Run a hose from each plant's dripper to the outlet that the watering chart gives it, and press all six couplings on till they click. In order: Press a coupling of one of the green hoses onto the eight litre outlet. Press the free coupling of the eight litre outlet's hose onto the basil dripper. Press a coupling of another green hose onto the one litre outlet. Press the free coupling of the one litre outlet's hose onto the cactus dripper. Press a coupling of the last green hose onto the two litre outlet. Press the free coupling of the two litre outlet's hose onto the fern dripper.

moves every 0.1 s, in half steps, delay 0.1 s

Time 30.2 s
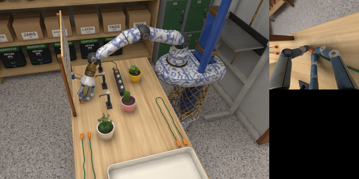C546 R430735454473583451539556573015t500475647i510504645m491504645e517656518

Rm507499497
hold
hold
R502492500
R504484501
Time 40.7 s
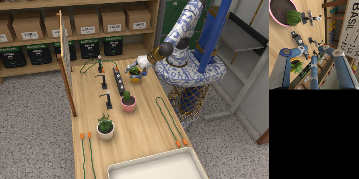C546 R501688463430571507442438554031t500472647i518510646m481510646e587610519

R577528429460510466500
R574528433458512465500
R574528431456512463500
R574528431457512459500
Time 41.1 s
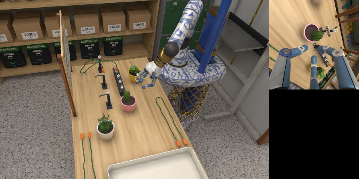C546 R518695448448585489437471572031t500472647i518510646m481510646e587609521

R575530429459512458500
R573532428459512458500
R573532428462514456500
R572532430462514456500
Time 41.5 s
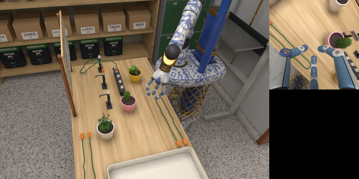C546 R534701433472590468441510580031t500472647i518510646m481510646e585610520

R573534428464512456500
R571534428467512457500
R569534428469510458500
R566536429473508460500
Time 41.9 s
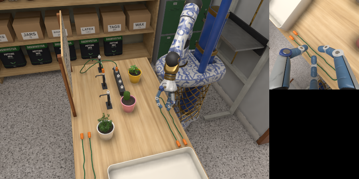C546 R550708418495586449457545578031t500472647i518510646m481510646e581612516

R561536434476508465500
R554534441481506470500
R547532446484506475500
R540532453487504481500
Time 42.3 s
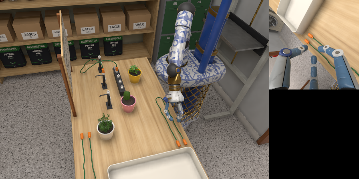C546 R563716404511577437473564572031t500472647i518510646m481510646e571617509

R532530461490502486500
R520526469492502488500
R513522476
R507518483497502495500
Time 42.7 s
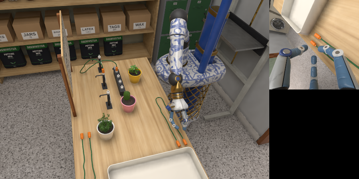C546 R569721397517572432481570569031t500472647i518510646m481510646e562624503

R507514487
R499508494
hold
hold
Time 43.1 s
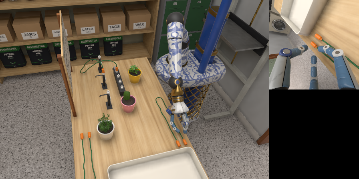C546 R570724395518571432482571568031t500472647i518510646m481510646e558627501

hold
R504508489500498500500
R510518478
R513530472500496500500
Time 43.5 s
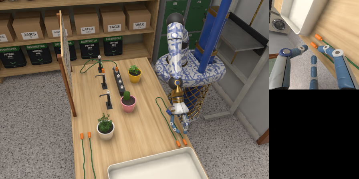C546 R571725393518571432482571568031t500472647i518510646m481510646e558628500

R512532472
R506530477500498500500
R505528483
R504522491
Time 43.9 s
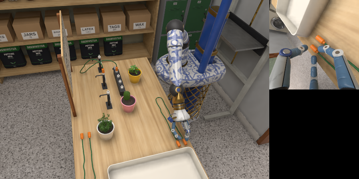C546 R573732388519571432480570568031t500472647i518510646m481510646e558634494

R501516494
R500508498
R500506498i500502501m501502501
Ri501504502m501504502
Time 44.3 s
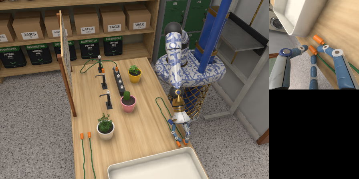C546 R573734387519571432480571568030t500472647i518508646m482508646e556637492

Ri501506503m501506503
Rt500506500i495503502m507502502
Rt500509500i484495495m516495495
Ri484495494m516495494
